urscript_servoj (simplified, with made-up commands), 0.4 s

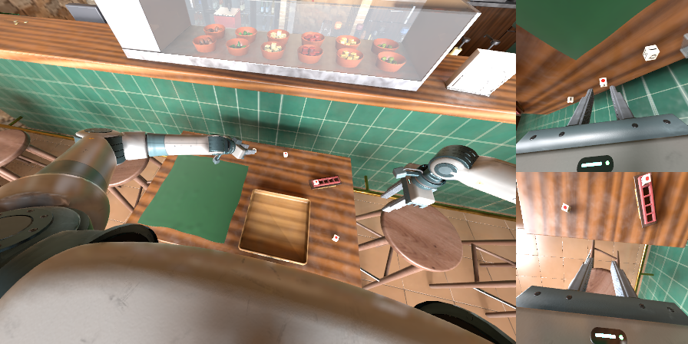R joints 76 69 -99 118 -105 73 -37, 474 -400 933, 0 0 -100, 100 -4 0, 44. L joints 55 46 -90 97 25 -31 51, 683 189 839, 60 -37 -71, 52 86 0, 40. Torso joints 833. Base. Camera 123 15 1543, 52 12 -85, 23 -97 0
right: servoj([1.3268, 1.2092, -1.7249, 2.0526, -1.8310, 1.2727, -0.6390])
right: rq_move(168)
left: servoj([0.9562, 0.8047, -1.5785, 1.6971, 0.4353, -0.5492, 0.8830])
left: rq_move(175)
set_torso([0.833])
set_base([0.000, 0.000, 0.0000])

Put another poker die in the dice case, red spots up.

right: servoj([1.3251, 1.2078, -1.7252, 2.0522, -1.8322, 1.2717, -0.6379])
left: servoj([0.9518, 0.7809, -1.5882, 1.6470, 0.4257, -0.5256, 0.8939])
set_base([0.000, 0.000, -0.0001])
